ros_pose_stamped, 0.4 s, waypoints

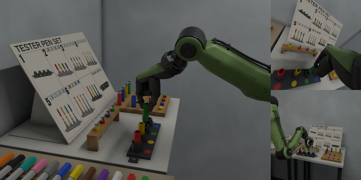R 455 -264 945, 6 1 -100, 91 -41 5, 4, tips 15 33 124, 16 59 126, 7 44 63, -10 42 56. Camera 269 366 1208, 31 -90 -31, -94 -34 3
pose: {position: {x: 0.4547, y: -0.2640, z: 0.9447}, orientation: {x: 0.840, y: 0.541, z: 0.026, w: 0.011}}
gripper: {position: 0.0039}
thumb: {thumb_x: 0.0153, thumb_y: 0.0328, thumb_z: 0.1244}
index: {index_x: 0.0156, index_y: 0.0592, index_z: 0.1255}
middle: {middle_x: 0.0067, middle_y: 0.0441, middle_z: 0.0632}
ring: {ring_x: -0.0100, ring_y: 0.0423, ring_z: 0.0560}

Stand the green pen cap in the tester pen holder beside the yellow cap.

pose: {position: {x: 0.4552, y: -0.2636, z: 0.9441}, orientation: {x: 0.841, y: 0.541, z: 0.027, w: 0.009}}
gripper: {position: 0.0000}
thumb: {thumb_x: 0.0162, thumb_y: 0.0423, thumb_z: 0.1214}
index: {index_x: 0.0165, index_y: 0.0509, index_z: 0.1228}
middle: {middle_x: 0.0066, middle_y: 0.0441, middle_z: 0.0631}
ring: {ring_x: -0.0099, ring_y: 0.0424, ring_z: 0.0559}
